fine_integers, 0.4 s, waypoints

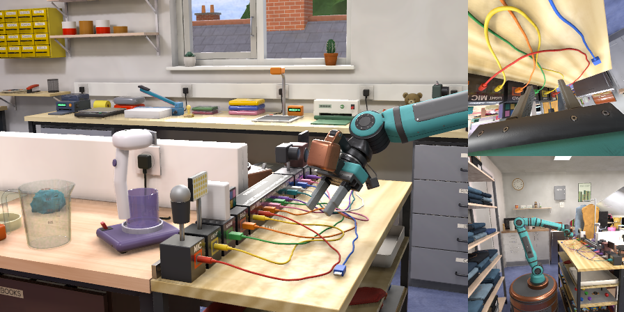R 429 307 89, 15 69 -70, -98 21 -1, 48. Base. Camera -344 1385 471, 68 -70 -19, -72 -69 -3
42937,30668,8886,-15477,18983,6332,4770,0,0,0

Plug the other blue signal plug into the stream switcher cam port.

32101,37634,6494,-20855,14780,8652,4770,0,0,0
